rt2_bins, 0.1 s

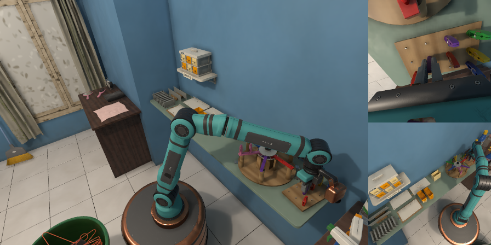R 795 -96 899, 0 0 -100, 82 58 0, 10. Base. Camera 455 -783 1718, -22 81 -55, 98 19 -11

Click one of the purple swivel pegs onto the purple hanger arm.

0 128 128 128 128 128 128 255 128 128 128
